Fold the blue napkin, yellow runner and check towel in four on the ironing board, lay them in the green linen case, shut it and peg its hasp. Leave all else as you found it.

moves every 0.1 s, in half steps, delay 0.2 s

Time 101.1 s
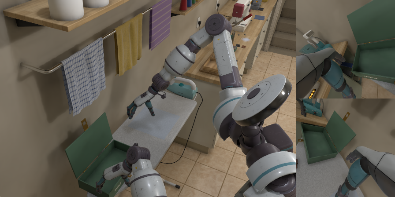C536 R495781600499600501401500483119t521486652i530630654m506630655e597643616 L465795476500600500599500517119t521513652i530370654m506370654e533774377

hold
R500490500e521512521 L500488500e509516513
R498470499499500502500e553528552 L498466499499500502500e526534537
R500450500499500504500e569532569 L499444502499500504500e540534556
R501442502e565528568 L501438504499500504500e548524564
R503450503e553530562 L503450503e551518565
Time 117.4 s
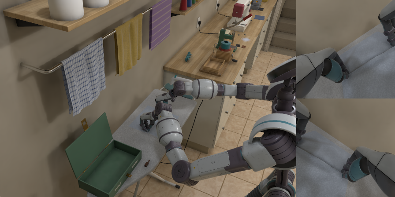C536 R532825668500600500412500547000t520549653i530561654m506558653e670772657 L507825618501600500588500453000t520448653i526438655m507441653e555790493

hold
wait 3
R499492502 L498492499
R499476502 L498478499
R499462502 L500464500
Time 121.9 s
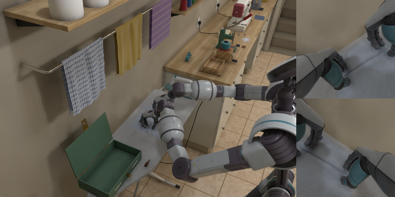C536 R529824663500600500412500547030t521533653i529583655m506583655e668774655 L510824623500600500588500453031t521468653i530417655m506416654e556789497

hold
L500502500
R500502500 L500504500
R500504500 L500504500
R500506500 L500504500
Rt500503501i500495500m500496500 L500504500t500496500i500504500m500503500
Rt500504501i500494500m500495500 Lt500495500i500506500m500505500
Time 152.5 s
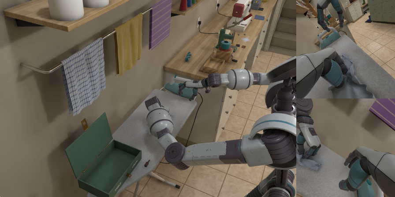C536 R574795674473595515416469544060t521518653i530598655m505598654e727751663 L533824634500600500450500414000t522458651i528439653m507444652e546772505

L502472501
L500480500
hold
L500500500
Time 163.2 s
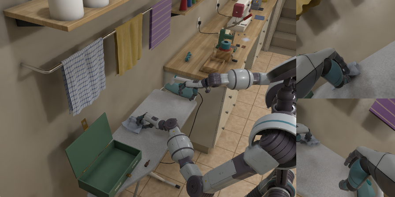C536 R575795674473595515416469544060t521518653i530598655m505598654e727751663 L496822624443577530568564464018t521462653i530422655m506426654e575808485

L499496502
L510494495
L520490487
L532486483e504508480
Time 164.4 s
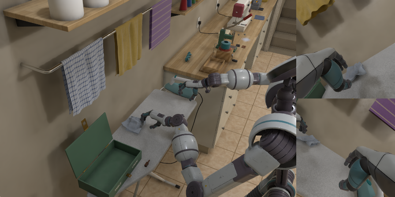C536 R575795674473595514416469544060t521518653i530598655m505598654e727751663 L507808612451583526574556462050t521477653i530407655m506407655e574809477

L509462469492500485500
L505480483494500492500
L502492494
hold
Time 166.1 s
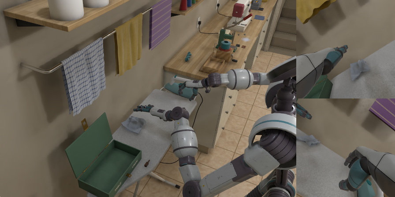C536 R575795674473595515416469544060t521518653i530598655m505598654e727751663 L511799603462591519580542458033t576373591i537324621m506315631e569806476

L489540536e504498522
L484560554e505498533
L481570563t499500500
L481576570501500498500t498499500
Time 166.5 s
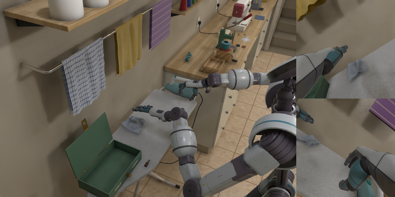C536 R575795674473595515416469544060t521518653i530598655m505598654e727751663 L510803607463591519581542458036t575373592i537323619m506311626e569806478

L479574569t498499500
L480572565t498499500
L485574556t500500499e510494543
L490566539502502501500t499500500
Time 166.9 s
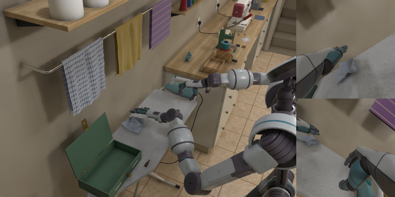C536 R575795674473595515416469544060t521518653i530598655m505598654e727751663 L505820623464592519581540458035t574372592i537323619m506311626e572805489

L492558519
L498556506t499500500
L500554500
L500550500
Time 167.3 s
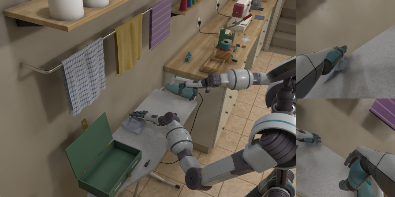C536 R575795674473595515416469544060t521518653i530598655m505598654e727751663 L503833629464592519581540457035t573372592i537323619m506311626e574805496

L500550500
L502540501e504504499
L501524498
L500500500
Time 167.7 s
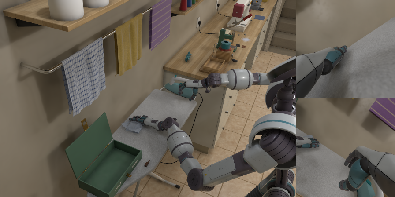C536 R575795674473595515416469544060t521518653i530598655m505598654e727751663 L503844629464591519581541457035t572372592i537323619m506311626e577807496

L499484498
L495466490
L488460476
L476474453
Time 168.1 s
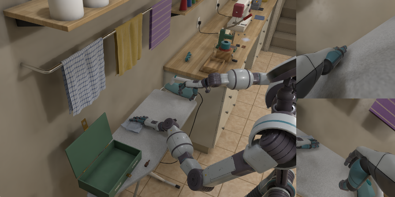C536 R575795674473595515416469544060t521518653i530598655m505598654e727751663 L503843629464591520581541457035t572372592i537323619m506311626e577807496

L470500441
L476526455e491504460
L489538482
L499536498
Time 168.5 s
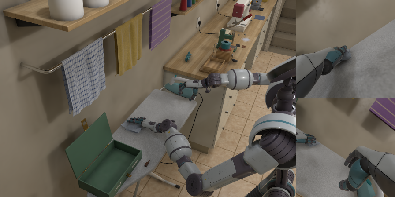C536 R575795674473595514416469544060t521518653i530598655m505598654e727751663 L498840620464591520581541457035t572372592i537323619m506311626e574807488

L501522502
L501494502
L500474500
L499448498
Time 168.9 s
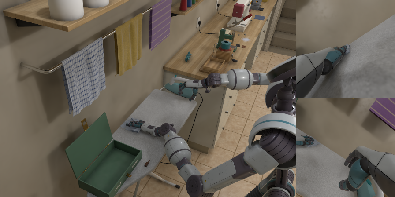C536 R575795674473595515416469544060t521518653i530598655m505598654e727751663 L498845619464591520581541457035t572372592i537323619m506311626e575808486

L499428498e480486498
L500410500e473482500
L501400502e471480506
L500398500e472478510
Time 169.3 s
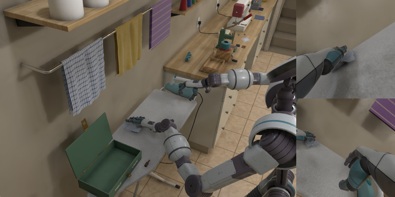C536 R575795674473595515416469544060t521518653i530598655m505598654e727751663 L497833619464591520581541458035t572372592i537323619m506311626e573807486

L500398500e471476512
L498412499e475478513
L500438500e482484511
L500466500
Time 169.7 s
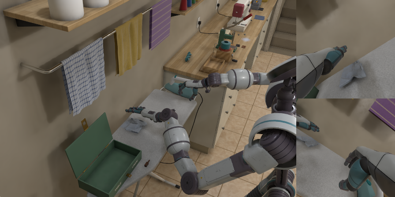C536 R575795674473595515416469544060t521518653i530598655m505598654e727751663 L498812619464591520581541457035t572372592i537323619m506311626e567802487

L500486500
hold
hold
L499500502
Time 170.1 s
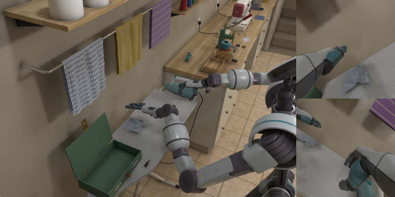C536 R575795674473595515416469544060t521518653i530598655m505598654e727751663 L498806619464591520581541457035t572372592i537323619m506311626e565800488

hold
Lt504502501i500502502
Lt523522514i498512513m500508508
Lt526556536i495523522m500524519
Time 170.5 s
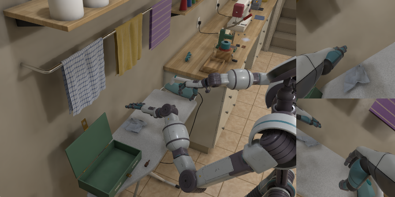C536 R575795674473595515416469544060t521518653i530598655m505598654e727751663 L498806619464591519581541457035t572372592i537323619m506311626e565800488

Lt500590554i494535527m499542525
Lt448607549i495531520m499539518
Lt432585526m500528509
Lt444550505i499512505m500517503
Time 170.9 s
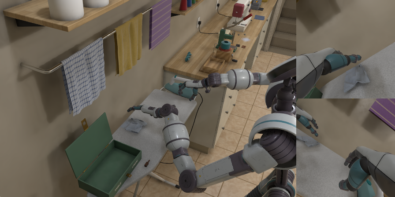C536 R575795674473595515416469544060t521518653i530598655m505598654e727751663 L498806619464591519581541457074t592443638i532353646m506345649e565800488

Lt473523496m500511501
Lt489510497
Lt495504498
R499496498t500504500i500499500m500499500 L501496498t497495501i500506501m500502500
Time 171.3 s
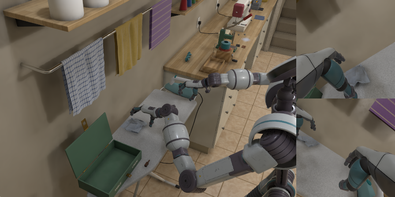C536 R575795674473595515416469544060t521518653i530598655m505598654e727751663 L498806619464591520581541457119t525511653i530369653m506369654e565800488

R491474489501500504500t500508500i500495500m500495500 L503472489501500502500t499490501i500509501m500505500
R480448477502500507500 L506442479503500505500t500488501i500510501m500508500
R469420466505500510500t500505500i500495500m500495500 L512410468504500507500t500489500i500510500m500510500e483488480
R461402457507500512500t500499500i500499500m500499500e463514506 L514392460503500509500t500490500i500510500m500511500e477484479
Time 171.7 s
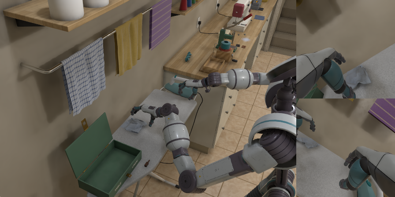C536 R573792673471595515416467544052t521523654i530595655m506595654e727751663 L498802618463591520580542458110t522506653i530378654m506373654e564800488

R457394454508500515500t500504499i500497500m500498500e455518505 L513382456505500510500t499489500i500510500m500511500e473482479
R457396454508500515500t500501500i500499500e446524505 L513384456505498510500t500489500i500510500m500511500e474482484
R457398456508500515500t500501500i500499500m500499500e439526503 L515384458505498510500t500489500i500511500m500510500e472478488
R457394456506500514500t501506499i500496499m500498499e430522504 L514382460505500512500t500489500i500511500m500510500e471472491
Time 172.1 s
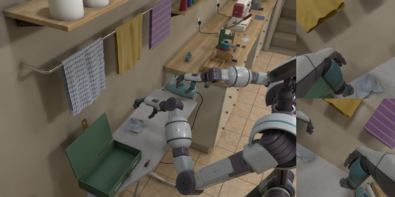C536 R565772664463591519420458542045t521526653i530591655m506592654e720754664 L500780609457587524577549460083t521492653i530391655m506387654e560797483

R457396456506500514500t501500500i500499500m501500500 L515382458505500510500t500490500i500511500m500511500e470470495
R457396454508500515500t500503500i500497500m500499500 L515384457503500509500t500491500i500511500m500511500e469468499
R457398454509500513500t500497501i500500501m500499501 L515382457503500509500t500493500i500505500m500511500e466464500
R457396454508500515500 L513382458505500512500t500499500i500504500m500505500e465462504
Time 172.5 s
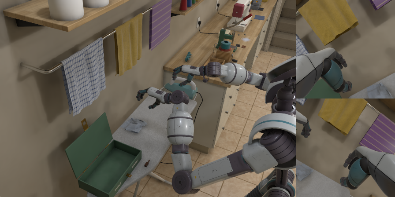C536 R557752656455586523424449540039t522530653i530589654m506590654e706759665 L503758602451583527574556462059t521480653i530403655m506398654e555793481

R457396454508500515500i500501500m500499500 L515382458505500510500t500498500i500502500m500505500e465458506
R457398454508500515500t500499500 L515384458505500510500t500501500m500501500e466456509
R457392454508500515500 L515378458505498512500t500494499i500505499m500502499e464448510
R459398456506500514500 L514388460505498510500t500499500i500501500m500501500e466450511
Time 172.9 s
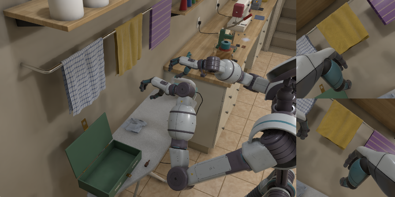C536 R546728646445579528430438537042t522527654i530589655m506589655e686761665 L506731592444577530568564464045t521475653i530410655m506409654e548785481

R463414462507500512500 L511404464504500507500t500497500i500502500
R473434471505500510500 L508426473502500507500t500501501i500498501m500499501
R486464483 L505458485501500504500m500501500
R495486496 L503482497t500501500m500501500
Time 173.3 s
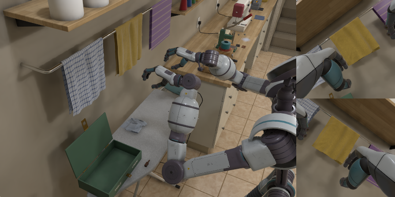C536 R538708637438572532437431534042t522527654i530589655m506589654e666758663 L508708584439572533564569467040t521472653i530413654m506410654e541775483

R499498502
hold
hold
hold
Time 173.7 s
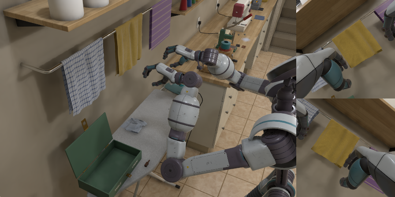C536 R537705636437571532437430534042t522527654i530589655m506589654e661757663 L509705583438571533563570467042t521473653i530411655m506411654e539772484

R488466507 L486466506
R473428515502500501500 L473428515
R460392521e432430505 L460392521e465414548
R453384526e427420501 L453384526e464402550
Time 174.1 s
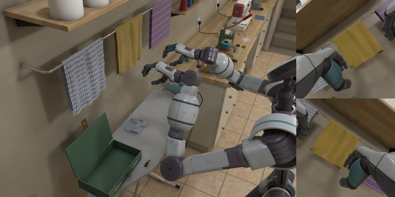C536 R535700637437571532438429533042t522527654i530589655m506589654e659756663 L507700584437571533563571467042t521473653i530411655m506411654e539771485

R451370525e421414497 L451370525e466394552
R451366525e423410492 L453366526e474390551
R453368526 L453368526e473382534
R453366526501500502500 L453366526e471368512
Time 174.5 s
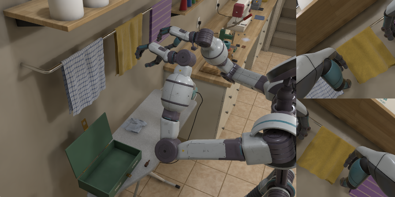C536 R527678642437571533437429533042t522527654i530589655m506589654e644740663 L499679588438571532563570467042t521473653i530411655m506411654e531751496

R453366524 L451366523e480370513
R453370524 L451372523e486374511
R461390520 L460392521e490388499
R470418516 L471416514503500503500e497416497
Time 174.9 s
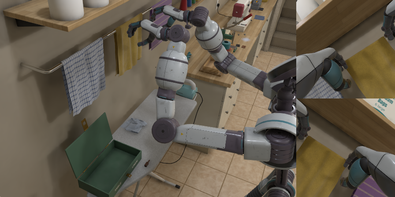C536 R516648647438571532437430533042t522527654i530589655m506589654e629720659 L488648594438572532564569467042t521473653i530411655m506411654e526724502

R483456509 L483454507
hold
hold
hold
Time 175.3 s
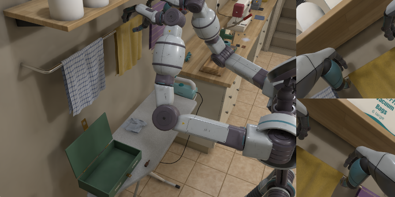C536 R510633650438571532437430533042t522527654i530589655m506589654e622705655 L483633597438571532563570467042t521473653i530411655m506411654e526706503

R500496500502500501500 L500496500
hold
hold
L500498500
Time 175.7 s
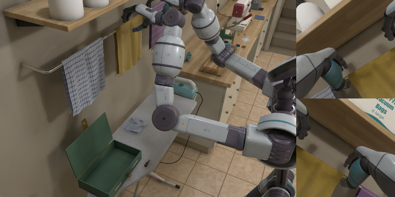C536 R510634650437571533437429532042t522527654i530589655m506589654e622706655 L482633597437571533563571467042t521473653i530411655m506411654e526706503

hold
hold
hold
hold
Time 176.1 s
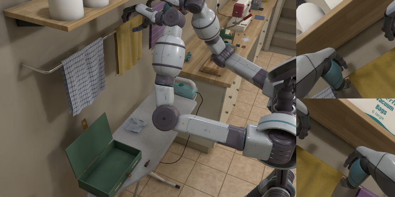C536 R510633650437570533437429532042t522527654i530589655m506589654e622706655 L482633597437571533563571467042t521473653i530411655m506411654e526706503

R485500508 L486502506
R468502517 L471504514
R451506525 L453508524
R443510529500502500500 L446512528
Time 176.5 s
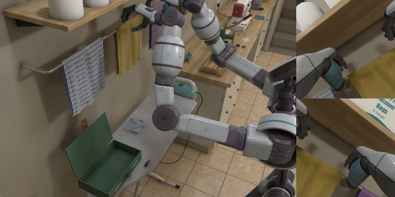C536 R509633651437570533437429532042t522527654i530589655m506589654e622706655 L482633598437571533563571468042t521473653i530411655m506411654e526706503

R448516526 L451520525e497492491
R459524519499500502500 L461524520e491490474
R468528516 L469526512e492500477
R473528513 L475530513500502500500
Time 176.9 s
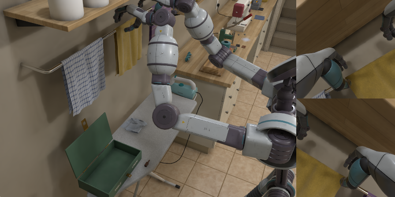C536 R498636657438571533437430533042t522527654i530589655m506589654e617705652 L471637604438571532563570467042t521473653i530411655m506411654e526705504

R478524512 L478528512
R482524511 L482522511
R489514507 L489512507
hold
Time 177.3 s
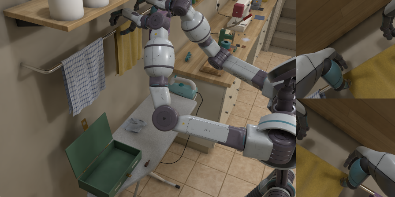C536 R492641660437571533438429533042t522527654i530589655m506589654e616708651 L465642606438571532563570467042t521473653i530411655m506411654e525706501

hold
hold
L501502498
hold
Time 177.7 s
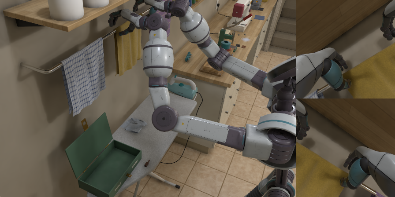C536 R491642660437571533438429533042t522527654i530589655m506589654e616709651 L464643607438571533563570467042t521473653i530411655m506411654e525707501

L497504503
R498502501 L497504503
hold
R500500500
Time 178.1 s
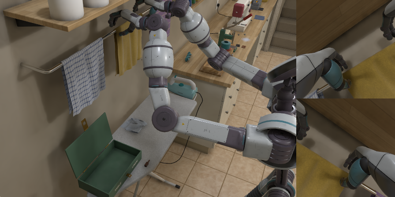C536 R491643660437571533438429533042t522527654i530589655m506589654e616709651 L464643607438571533563570467042t521473653i530411655m506411654e525707501

hold
hold
hold
hold
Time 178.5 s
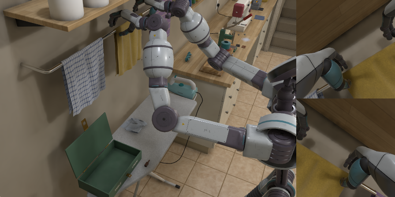C536 R492643660437571533438429533042t522527654i530589655m506589654e616709651 L464643607438571533563570467042t521473653i530411655m506411654e525708501

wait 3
Rt500502500i500499500m500499500 Lt500499500i500502499
Rt500505500i500496500m500496500 Lt500496500i500506499m500504500
Rt500506500i500495500m500495500 Lt500495500i500506500
Rt500506500i500495500m500495500 Lt500495500m500505500
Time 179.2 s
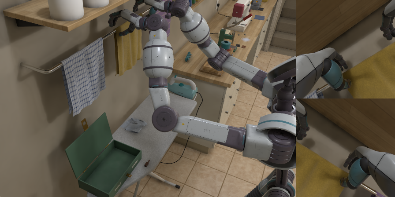C536 R491643660437571533438429533042t522527654i530589655m506589654e616709651 L464643607438571533563570467041t521473653i530412655m506411654e525708501

Rt500505500i500495500m500495500 Lt500496500i500504500m500505500
Rt500505500i500495500m500495500 Lt500496500i500505500m500505500
Rt500506499i500495500m500495500 Lt500496500i500505500m500505500
Rt500507499i500495500m500495500 Lt500496500i500505500m500505500
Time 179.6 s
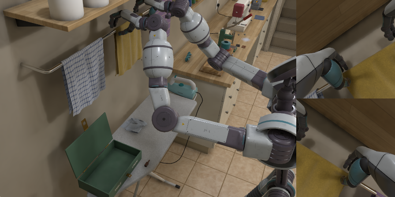C536 R491643660437571533438429533031t522532654i530584655m506584654e616709651 L464643607438571533563570467031t522468653i530418655m506416654e525708501

Rt500502499i500495500m500495500 Lt500496500i500505500m500505500
Ri500494500m500495500 Lt500496500i500505500m500505500
Ri500494500m500495500 Lt500496500i500505500m500505500
Ri500494500m500495500 Lt500495500i500506500m500505500
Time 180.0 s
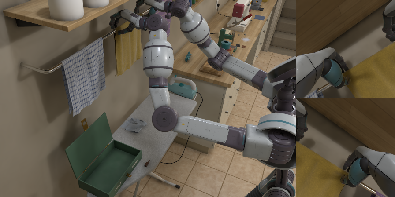C536 R492643660437571533438429533022t522534654i530576655m506576655e616709651 L464643607438571533563570467019t522463653i530425655m506423654e525708501

Ri500494500m500495500 Lt500494500i500507500m500506500
Ri500494500m500495500 Lt500498499i500503499m500506499
Ri500493500m500494500 Lt500492498i500507498m500504498
Ri500492499m500494500 Lt501486496i500511496m500506497
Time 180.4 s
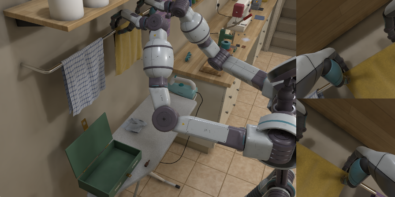C536 R492643660437571533438429533017t522533654i530570655m506571655e616709651 L465643607438571533563570467016t522463654i530427656m506426655e525707501

Rt500504499i500494498m500497498 Lt501481495i499515495m500508496
Rt500511498i500490497m500495497 Lt501480495
Rt501517497i499487496m501493497
Rt501520496i499485495m501492497
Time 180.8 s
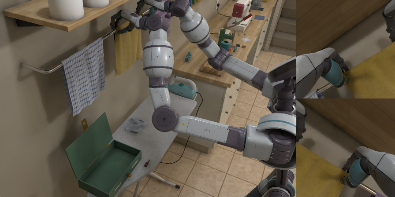C536 R492642660437570533438429533016t522532654i530568656m506568656e616709651 L464643607438571533563571467015t522462654i530428656m505427656e525707501

hold
Rt501520495m500491496
Ri499484494
hold
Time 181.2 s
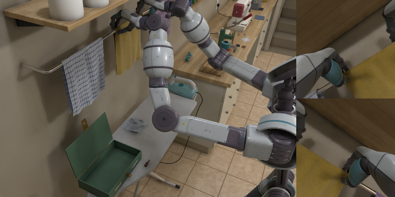C536 R492642660437570533438429533014t521533654i530567656m506568656e616709651 L465643607438571533563571467014t521462654i529427656m505426656e525707502

hold
hold
R500502500
R504498499 L503498497
R507492496 L508494494
